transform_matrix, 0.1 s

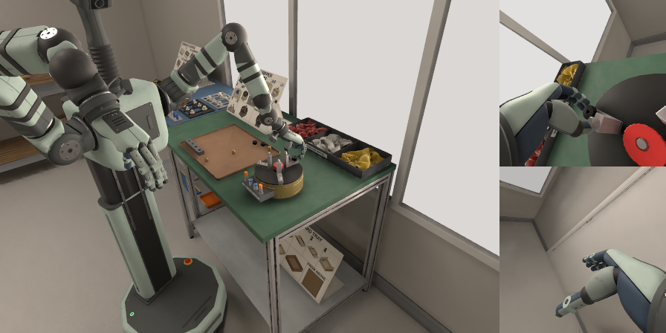R 525 -249 458, 0 0 -100, 100 0 0, 81, tips 13 -10 103, 18 89 104, 3 89 105, -11 90 102. L 455 430 108, 0 -1 -100, -75 -66 1, 29, tips 12 -19 104, 20 -59 105, 5 -60 106, -9 -34 54. Base. Camera 979 -505 762, -53 65 -54, 80 59 -7
right matrix: 0.000 1.000 -0.002 0.525 1.000 0.000 -0.002 -0.249 -0.002 -0.002 -1.000 0.458; gripper: 0.081; thumb: 0.013 -0.010 0.103; index: 0.018 0.089 0.104; middle: 0.003 0.089 0.105; ring: -0.011 0.090 0.102
left matrix: 0.661 -0.751 -0.004 0.455 -0.751 -0.660 -0.012 0.430 0.006 0.012 -1.000 0.108; gripper: 0.029; thumb: 0.012 -0.019 0.104; index: 0.020 -0.059 0.105; middle: 0.005 -0.060 0.106; ring: -0.009 -0.034 0.054
base: 0.000 0.000 0.000

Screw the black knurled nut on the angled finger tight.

left matrix: 0.922 -0.388 0.000 0.456 -0.388 -0.922 -0.004 0.429 0.002 0.004 -1.000 0.108; thumb: 0.012 -0.018 0.104; middle: 0.005 -0.061 0.106
